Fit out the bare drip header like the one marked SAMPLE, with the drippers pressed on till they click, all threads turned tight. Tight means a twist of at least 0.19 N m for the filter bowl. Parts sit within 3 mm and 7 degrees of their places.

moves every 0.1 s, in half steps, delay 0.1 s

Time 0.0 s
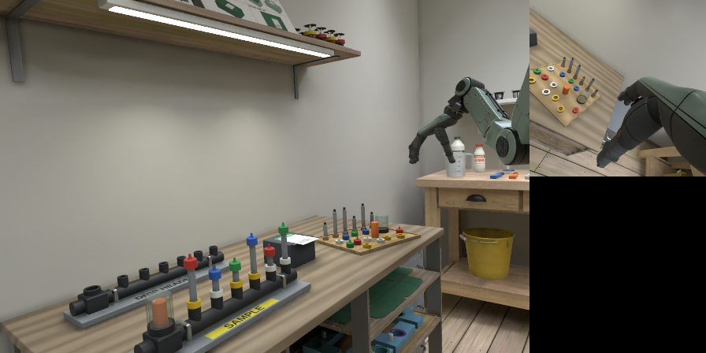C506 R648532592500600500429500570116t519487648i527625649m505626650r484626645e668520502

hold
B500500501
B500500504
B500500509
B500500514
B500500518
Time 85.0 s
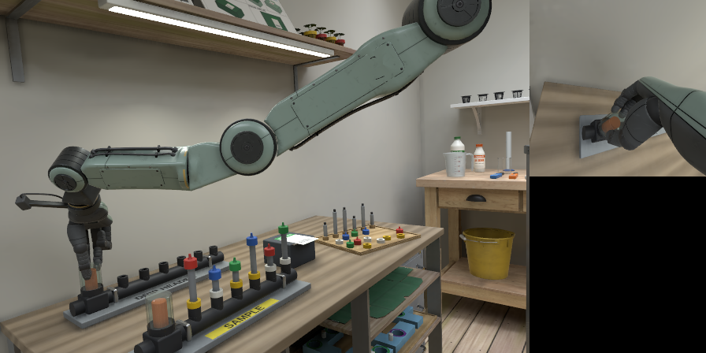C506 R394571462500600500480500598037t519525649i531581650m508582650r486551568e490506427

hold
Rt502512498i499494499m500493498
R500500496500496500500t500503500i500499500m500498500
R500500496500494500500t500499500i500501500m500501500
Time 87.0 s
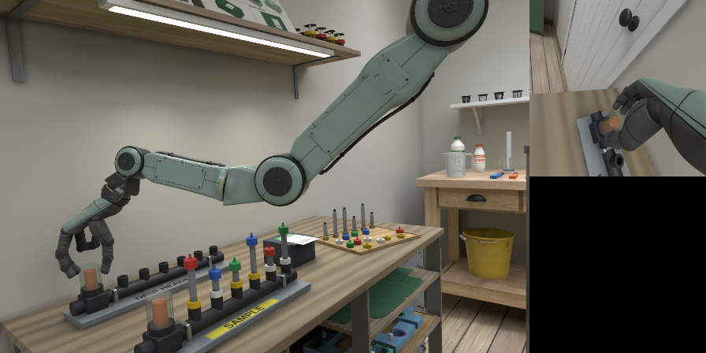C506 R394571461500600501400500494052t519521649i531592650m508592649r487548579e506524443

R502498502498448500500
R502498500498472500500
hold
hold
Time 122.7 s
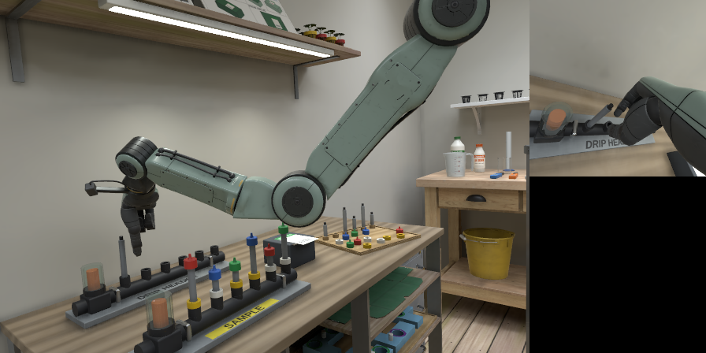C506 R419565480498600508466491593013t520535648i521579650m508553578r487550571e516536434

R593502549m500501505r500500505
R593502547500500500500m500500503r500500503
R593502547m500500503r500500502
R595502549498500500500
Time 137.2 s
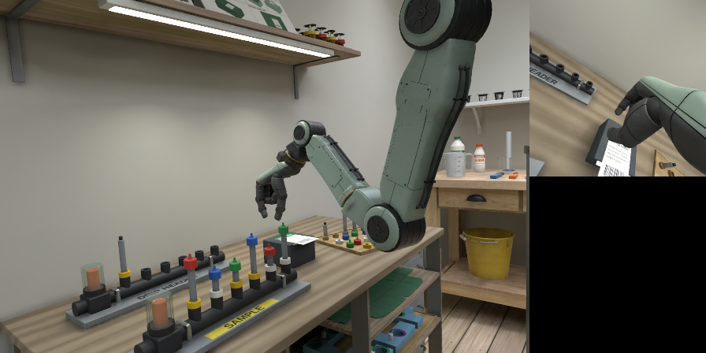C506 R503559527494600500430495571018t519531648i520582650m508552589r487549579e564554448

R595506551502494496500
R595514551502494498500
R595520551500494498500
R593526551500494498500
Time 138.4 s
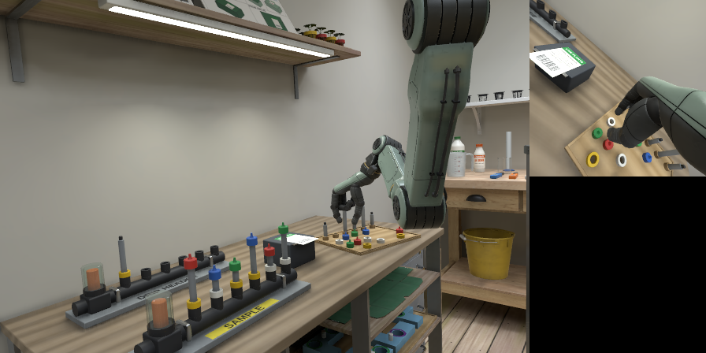C506 R565576561496600501419496558018t519531648i520582650m508552589r487549579e584549466

R532550516
R511532505
hold
hold
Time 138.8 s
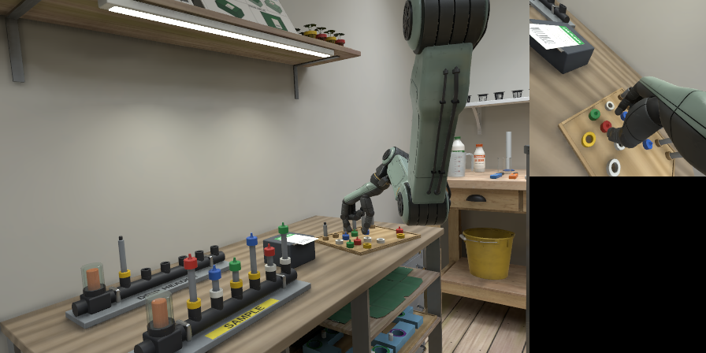C506 R571584565496600502418496557018t519531648i520582650m508552589r487549579e588547468

hold
hold
R500518498500498498500
R498536496
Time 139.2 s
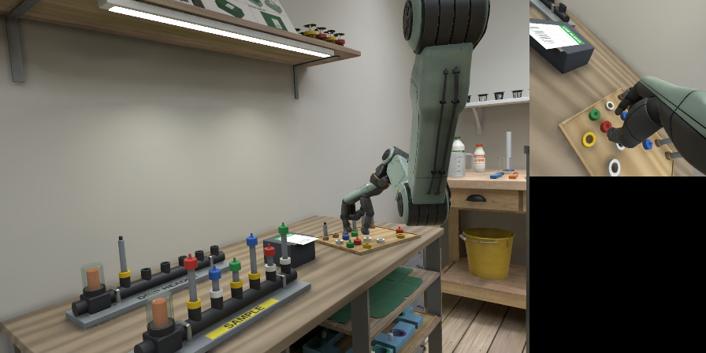C506 R571584565497600502418496557018t519531648i520582650m508552589r487549579e587548468

R498538496
R500530498
R500516500
hold
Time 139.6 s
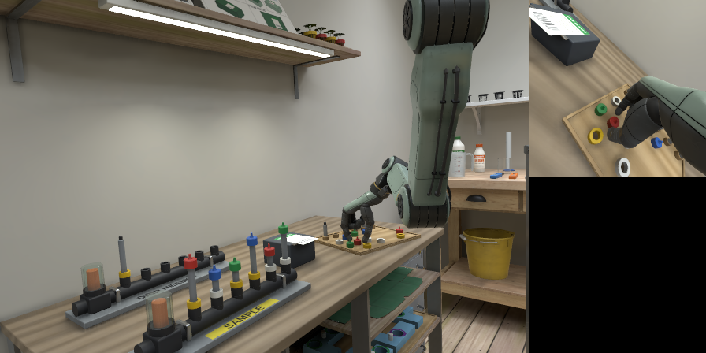C506 R571592564497600502418497557018t519531648i520582650m508552589r487549579e587548466

hold
R500500500t501501500i500498500
Rt500504500i500495500
Rt500504500
R500500500i500495500
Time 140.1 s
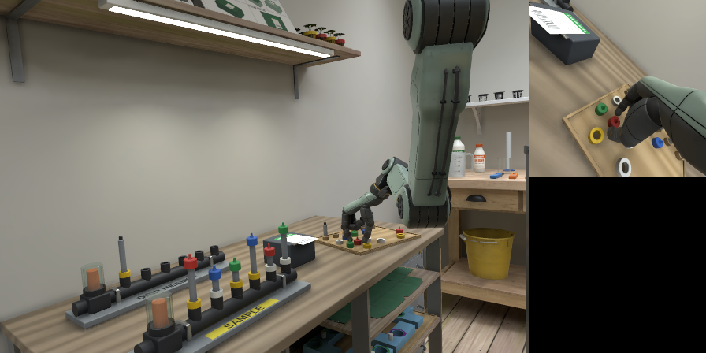C506 R571592564498600502418497557014t519533648i520579650m508552589r487549579e587549466

Rt501503500i501495500
R500500500i501495500
Rt501500500i500498499
R500496500t500505499i500494498m500500499r500500499
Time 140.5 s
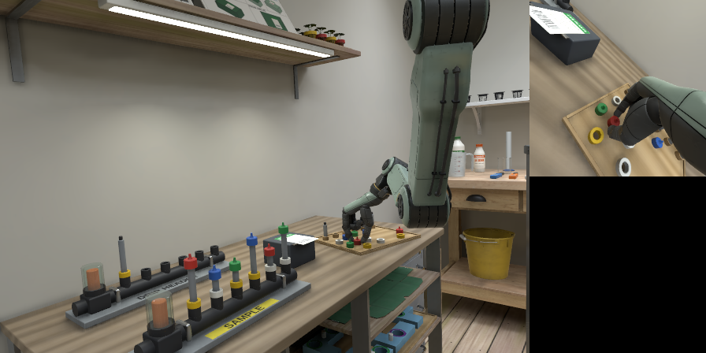C506 R571592564498600502418497557010t520535649i521575651m508553589r487549579e587548466

R500472500t500510498i501490497m500500496r500500496
R498444500t501513497i502489497
R489420493500502500500t501513497i502488497m500500496r500500496
R472410485m500500496r500500497
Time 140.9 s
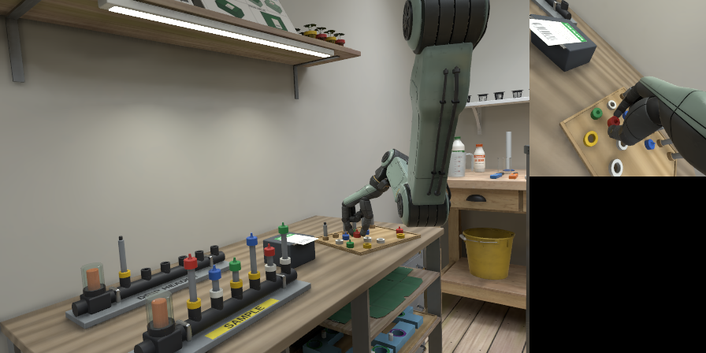C506 R571584564498600502418497557009t519536648i521574650m508553586r487549575e587548467

R449424472498504500500m500500496r500500497
R428444461498506500500m500500496r500501497
R413464454500506500500
R407478449500506502500m500500496r500501497
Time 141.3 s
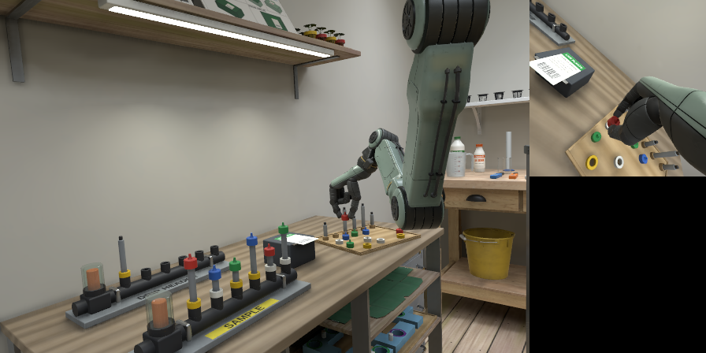C506 R558568557498600503420497560009t519536649i521574650m508553581r487549571e583549465

R405486449498506502500
R407486449498506500500t502513496m500500497r500501497
R407486451500508500500
R407488451500508502500
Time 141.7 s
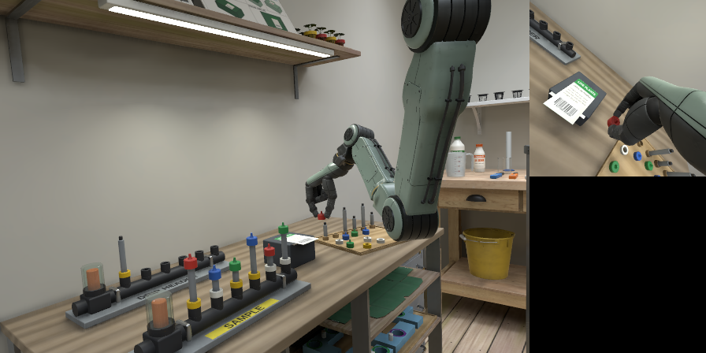C506 R537564546499600502423497564009t519536648i521574650m508553577r487550568e576552457

R405488449500506502500
R405486449500506502500
R407486449500506502500
R407486451500506500500t502512497m500501499r500501500
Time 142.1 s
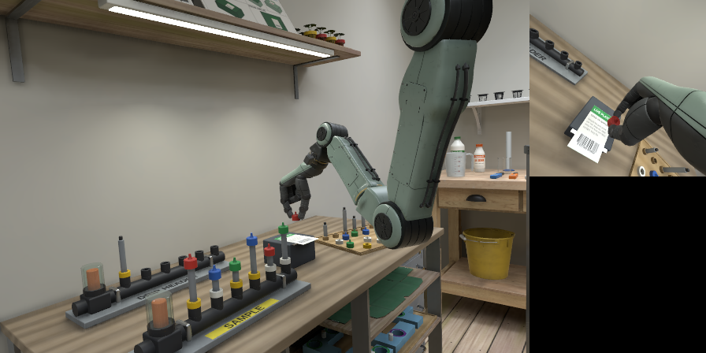C506 R516562534498600503427497568009t519536648i521574650m508553576r487551568e569554451

R407486451500506500500
R407486449500508502500
R407486449500508502500
R407486449500506502500
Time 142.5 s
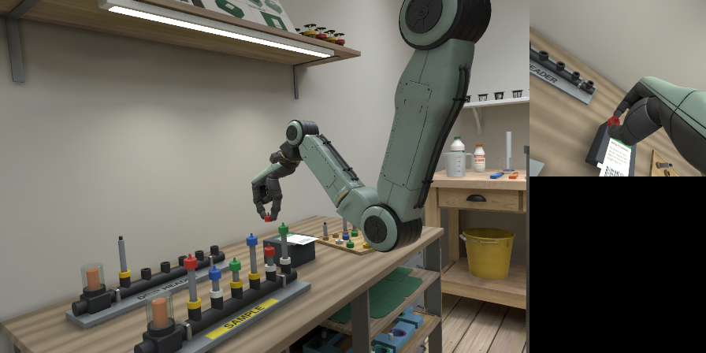C506 R495558523498600503431497573009t519536648i521574650m508554576r487552567e562554448

R407486451500506500500
R407486451500506500500
R407486449500506502500
R407484451500506502500
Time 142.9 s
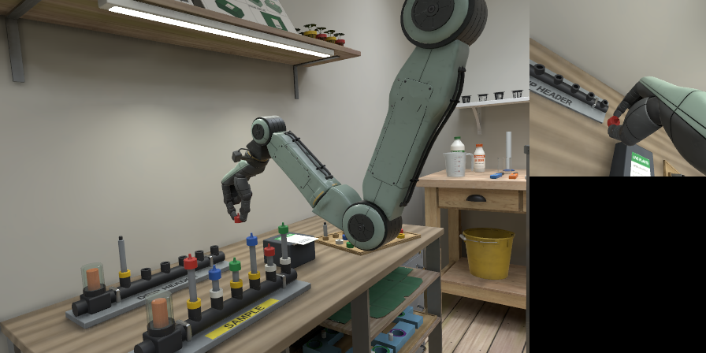C506 R475555512499600503435497576009t519536648i521574650m508554576r487552567e552552446

R407486451500506502500
R407486449500508500500
R407486449500508500500
R405486449500506502500
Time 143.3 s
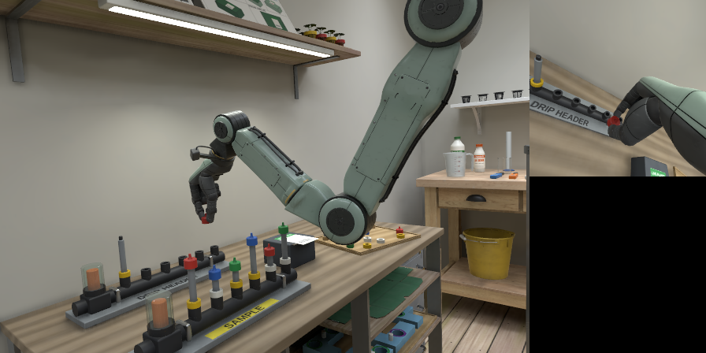C506 R454552500499600503440497580009t519536648i521574650m508554576r487552567e539548445

R407486449500506502500
R407486451500506502500
R407486451500506500500
R407486449500506500500
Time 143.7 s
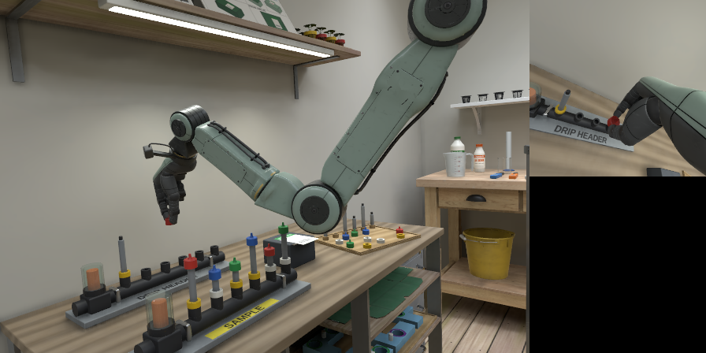C506 R433549489499600503444497583009t519536648i521574650m508554576r487552567e524540442

R407486449500508502500
R411490451500508502500
R430504462
R453516474500502502500
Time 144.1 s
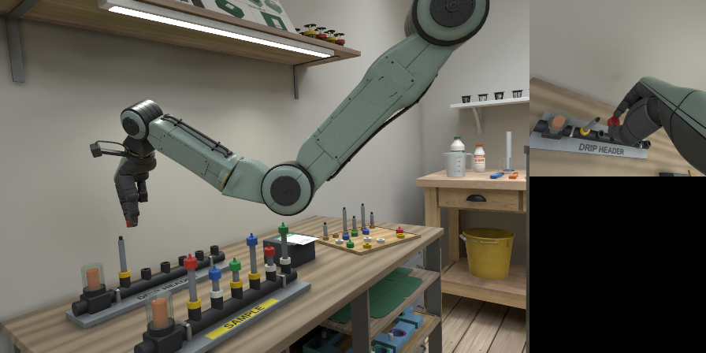C506 R412547478500600503449497586009t519536648i521574650m508554576r487552567e509529437

R477512489
R494504497
hold
hold
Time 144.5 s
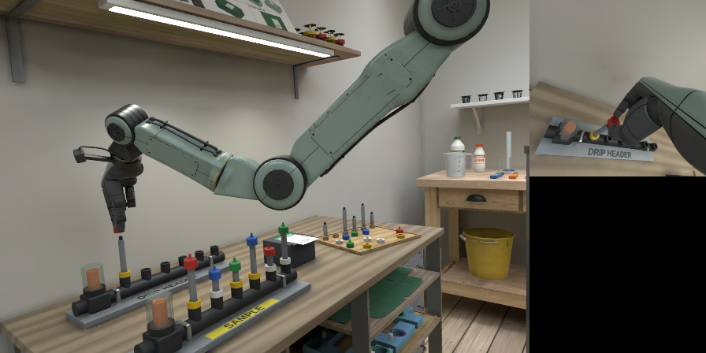C506 R408549476499600503449497586009t519536648i521574650m508554576r487552567e506526435

R502506504
R501512506
R502514504
R502514502
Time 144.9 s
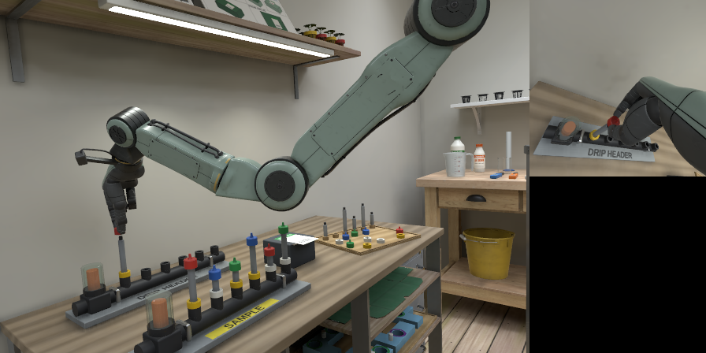C506 R408551476499600503449497586009t519536648i521574650m508554576r487552567e506527436

R500514500
R500512500
R500508500
R500502500
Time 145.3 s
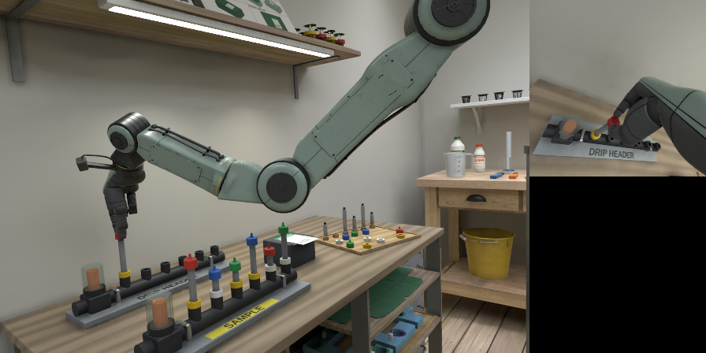C506 R408554476499600503449497586009t519536648i521574650m508554576r487552567e507527436

hold
hold
R500500500t502509498i501491497
R500502500t501503499i501497499
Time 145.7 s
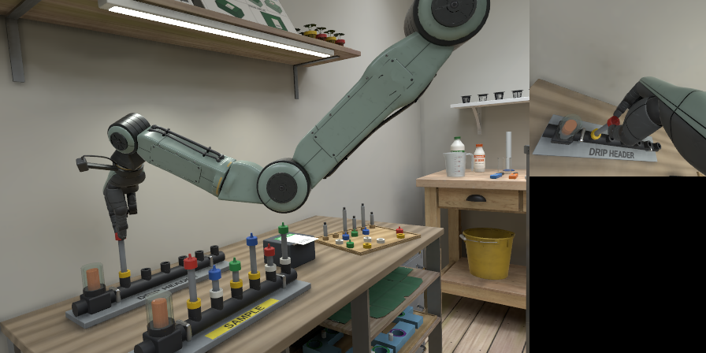C506 R408554476499600503449497586009t519536648i521574650m508554576r487552567e507527436

Rt500499500i500501500
hold
Rt500499500i500501500
R500498500t500499500
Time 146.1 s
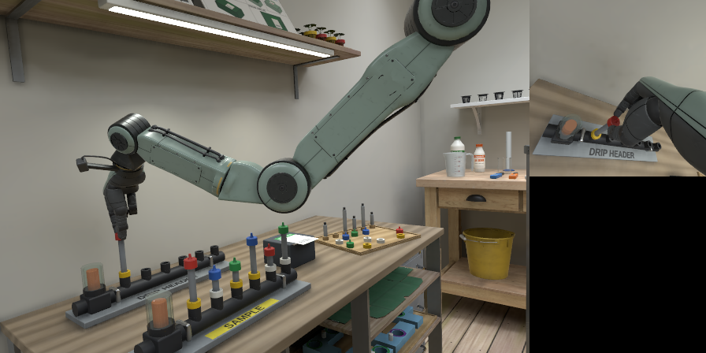C506 R408554476499600503449497586012t520535648i521576650m508554576r487552567e507528436

R502484498t500497500i500503500
R502470498502500502500t500495500i499506500m500498503r500499503
R500476498m500499507r500499506
Rt500498500m500501508r500499506
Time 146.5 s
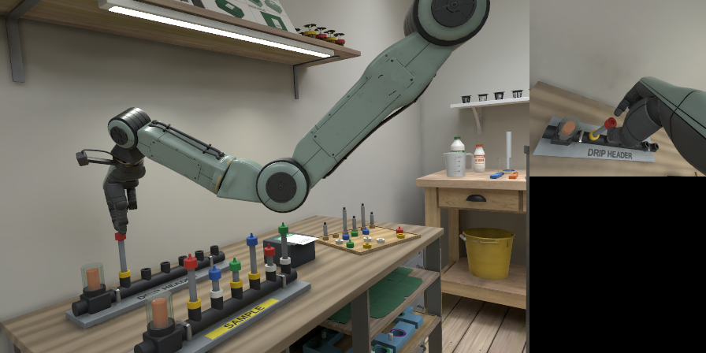C506 R408550476498600503449496586017t519531648i521581650m508553577r487551569e507527436

R500500500t500501500m500500504r500499507
Rm500498505r500499506
Ri500497500m500499506r500498505
Rt500504501i500493500
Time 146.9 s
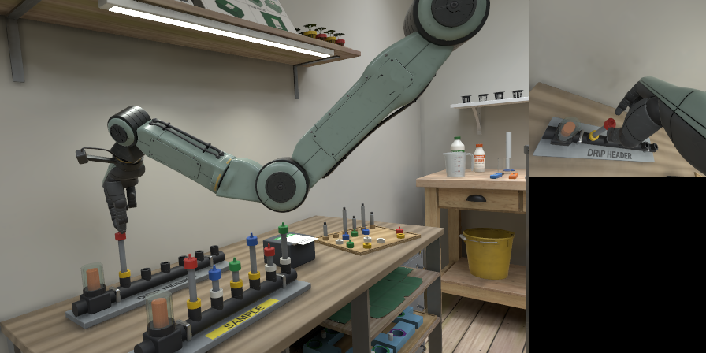C506 R408550476498600503449496586018t519531648i520583650m508551585r487549578e507527435

R500502500t500507501i501490500
Rt500510500i501493500
Rt500506500i501493500
Rt500505500
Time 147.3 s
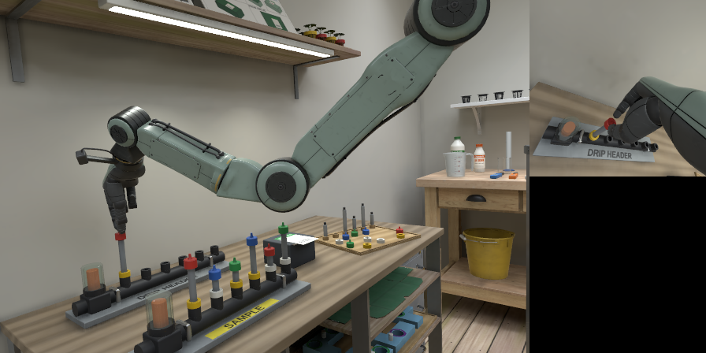C506 R408550476498600503449496586005t520539649i521573651m508552589r487548580e507527435

Rt500502499i500496499
Rt500507498i501493498m500500499r500501498
R500502500t500502500i499500500m500500501r500501500
R500506500i500502501r500500501
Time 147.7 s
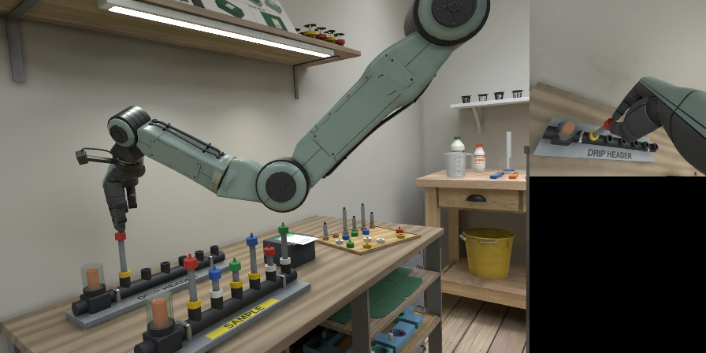C506 R408550476498600503449496586000t520544648i522566649m508552589r487549579e507527435

R502510500
R502520498i500501500
R505532495
R507546495t500499500
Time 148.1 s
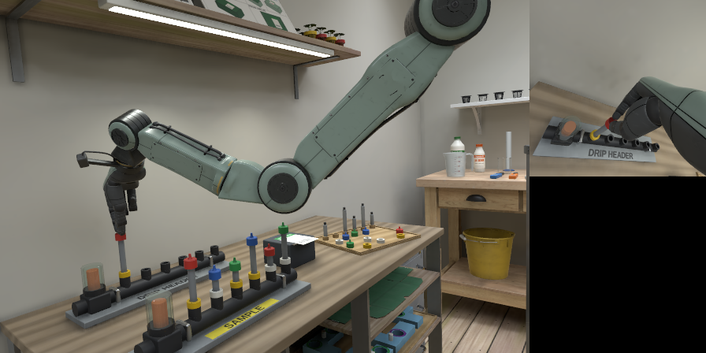C506 R408552476497600504449495586000t520544648i522569650m508552590r487548580e507528435

R504554498
R502548500t500498501
Rt500497501
R502536498
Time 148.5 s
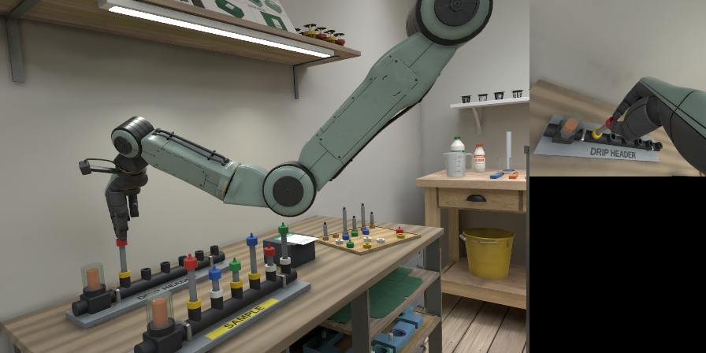C506 R409555475496600504449494586000t519545648i521570650m508552590r487548580e509529435

hold
R502532500t500496501
R500516500i500498499
R500500502t501495502
R500498502i500499500
R500498500t501499500
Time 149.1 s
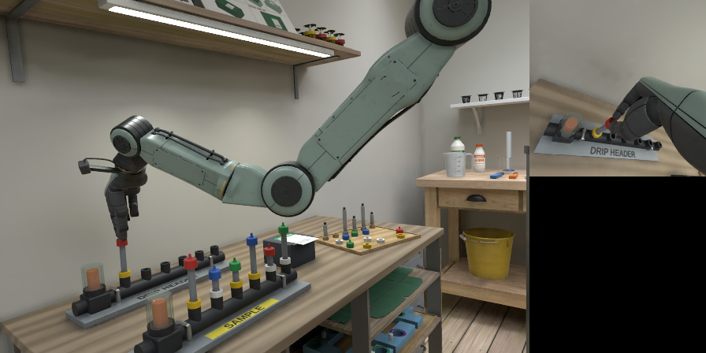C506 R409555476497600503449496586000t519543649i522568650m508552590r487548580e509529435

hold
Ri500501500
Rt500499500i500502500
Rt499496500i499506500
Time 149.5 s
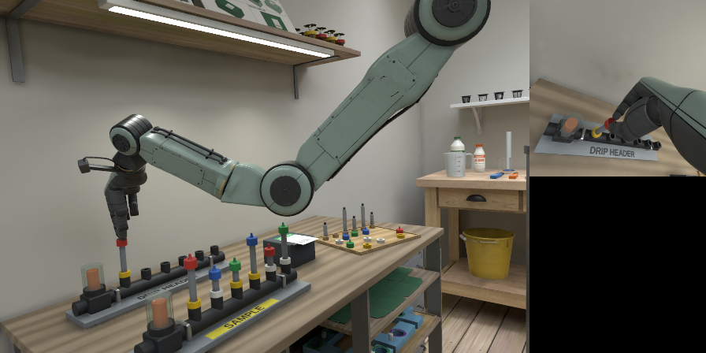C506 R409554475498600503449496586000t520542649i522569650m508552590r487548580e509529435

Rt499492500i499508500
Rt500490500i499509500
Rt500494500
hold
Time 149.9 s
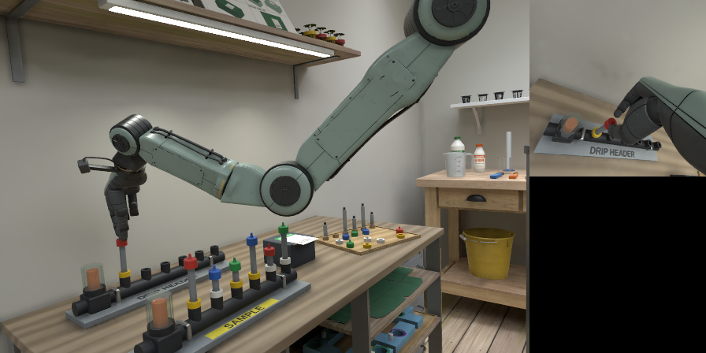C506 R409554475498600503449496586011t519535649i521577650m508552590r487548580e509529435

hold
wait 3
R500496500
R500486500
R504480502
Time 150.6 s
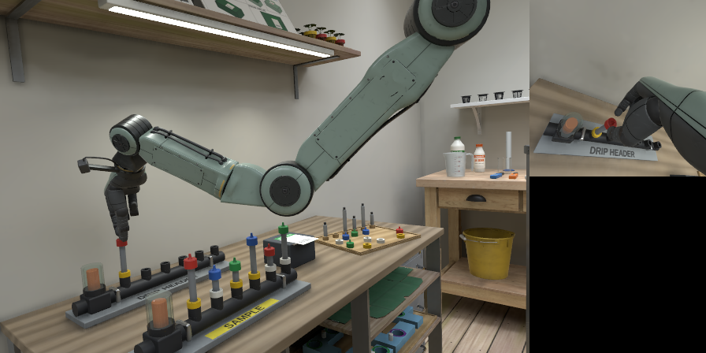C506 R409554475498600503449496586015t519532649i521580650m508552590r487548580e508529435

R522488517
R544500535
R564508552
R577508561500498500500
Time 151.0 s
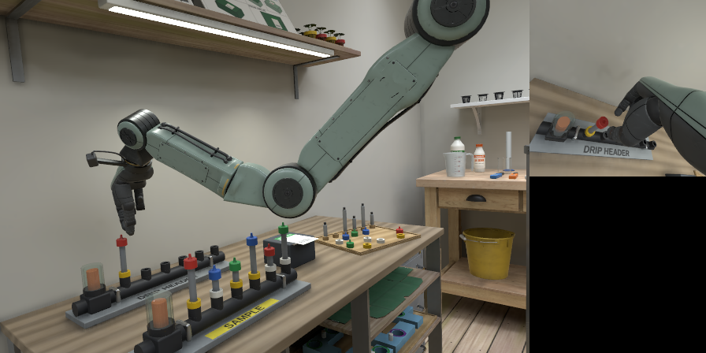C506 R414552479498600504449496586015t519532649i521580650m508552590r487548580e511531437

R583510564
R585510566
R585510566
R583510566500498498500
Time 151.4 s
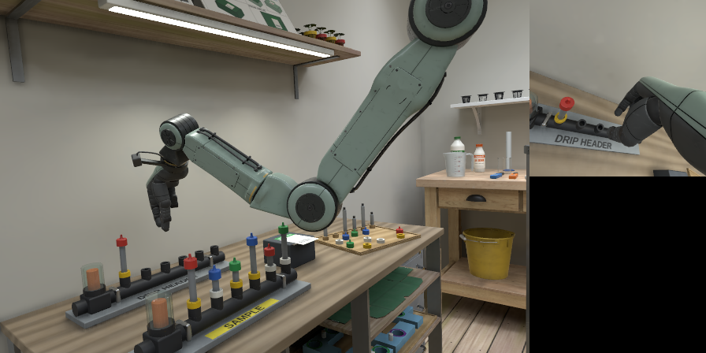C506 R432554494497600504448495586015t519532649i521580650m508552590r487548580e524540442

R583510566
R583510564
R585510564500500500500
R583510564500498500500
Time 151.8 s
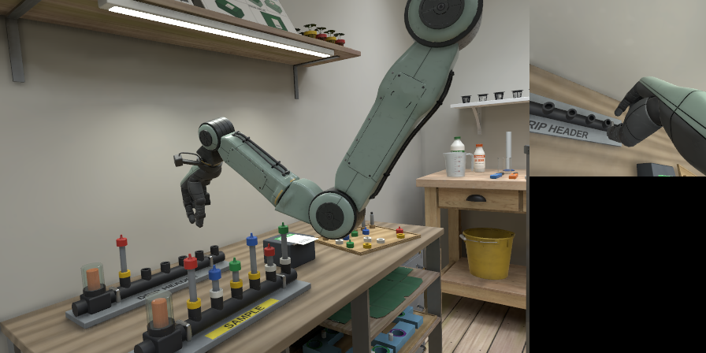C506 R451556508497600504447496585015t519532649i521580650m508552590r487548580e535545447

R583510566
R583508566
R583510564
R583510564500498498500
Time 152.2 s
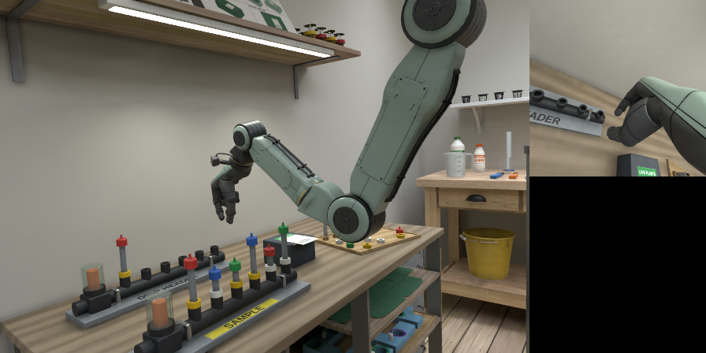C506 R469558523497600503446496584015t519532649i521580650m508552590r487548580e546549451

R585510566
R585508566
R583508566500500500500
R583510564500498500500
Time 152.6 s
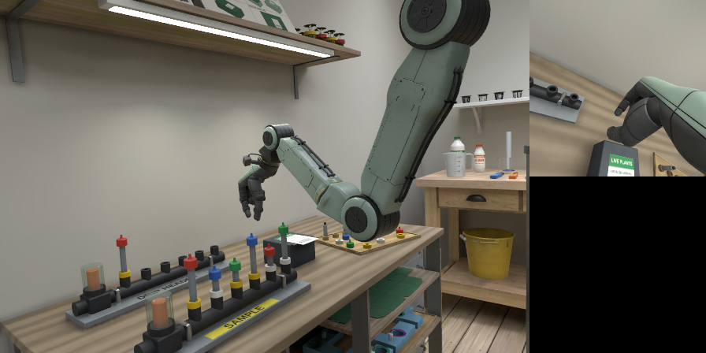C506 R488560538498600503445496584015t519532649i521580650m508552590r487548580e554550455

R583510564
R583508564
R583508566
R583510566
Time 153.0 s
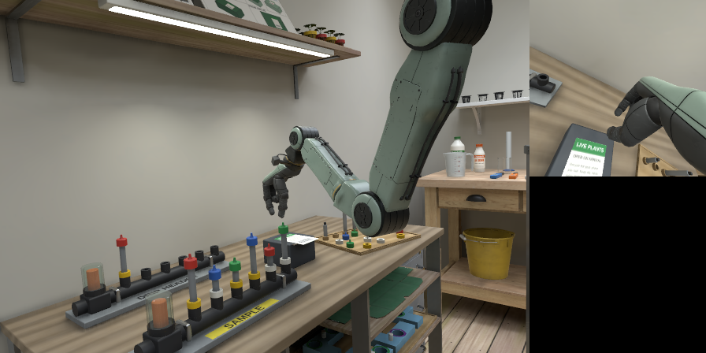C506 R507562552497600503445496583015t519532649i521580650m508552590r487548580e561549461

R583510564502498500500
R583508564
R583508564
R583510564500498498500
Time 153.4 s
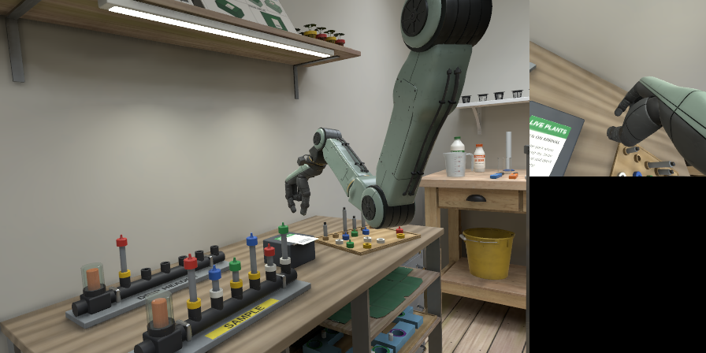C506 R526565567497600503444496583015t519532649i521580650m508552590r487548580e568547468

R583516564
R577524561
R553536543
R530542522
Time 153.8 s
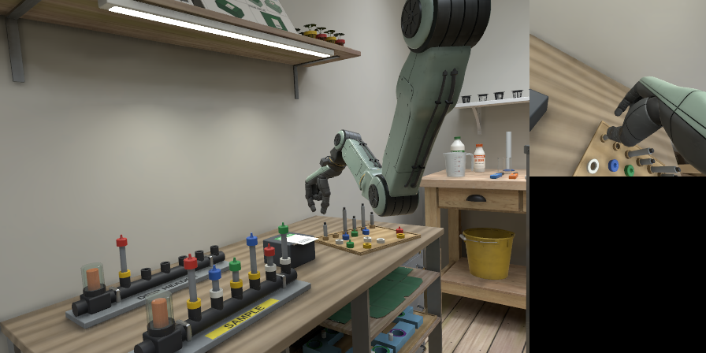C506 R544568581497600503443496582015t519532649i521580650m508552590r487548580e574542478

R511528507
R502510500
hold
R498500498
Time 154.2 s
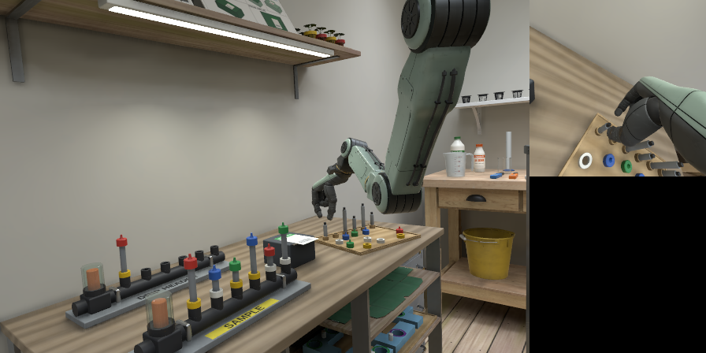C506 R548574584498600503443496582015t519532649i521580650m508552590r487548580e576542478

hold
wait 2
R498498500
hold
hold
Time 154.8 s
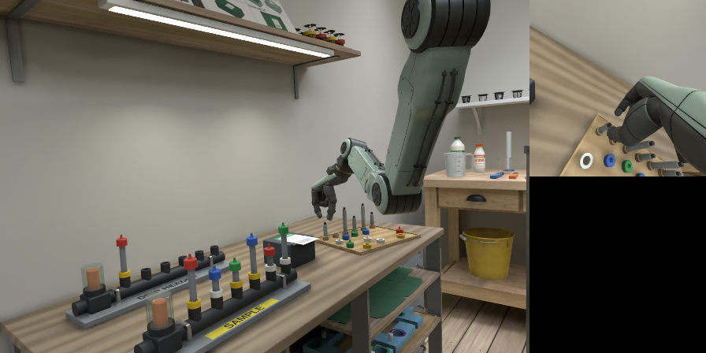C506 R548574584498600503443496582015t519532649i521580650m508552590r487548580e576542478

hold
R502516498t500502500i500499500
R502532498502498500500t500506499i500495499m500500498r500500498
R502538498t500502500i500499500m500500499r500500499
R500534500t500503500i500498500
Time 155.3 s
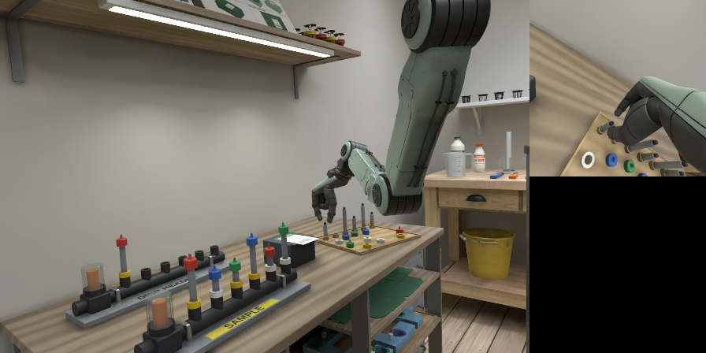C506 R548578584498600504442496582012t520534649i521578650m508552590r487548580e576543477

R500526500t500499500i500501500m500500501r500500501
R500518498t500499500
R500510498i500501500
hold
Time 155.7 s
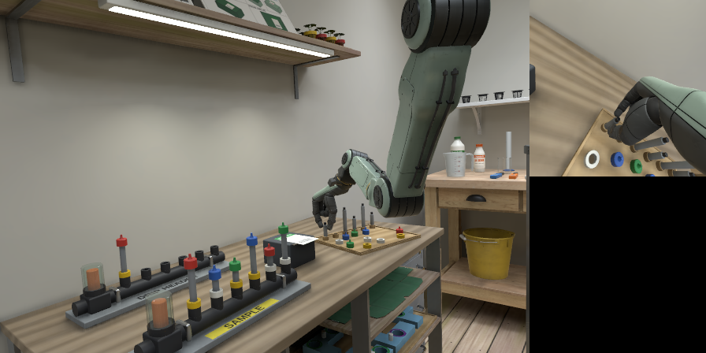C506 R548584584497600504442495581011t520535648i521577650m508552589r487548580e576543476

hold
Rt500501500
R500502500t500505500i500496500
hold
R500500500t500504500i500496500
Rt500504500i501496500
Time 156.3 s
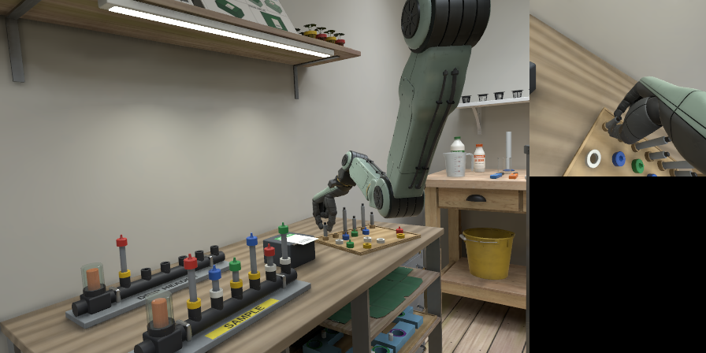C506 R548585584498600504442495581006t520539649i521575650m508552590r487548580e576544475

Rt500504500i501496500
Rt500504500i501496500
R500494500t500502499i500498499
R500472500t501508497i501492497m500500497r500500498
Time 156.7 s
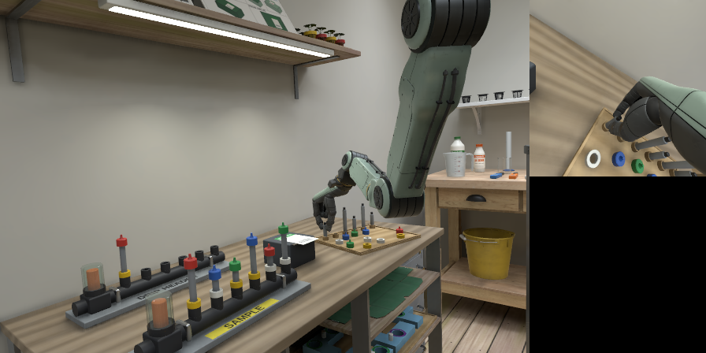C506 R548584584497600504442495581002t520542649i522572650m508552590r487548580e576544475

R498444498t502514495i502487495m500499496r500500496
R487420490t502515495i502486495
R472412479498498500500m500500496r500500496
R450428462498496500500m500500496r500500497
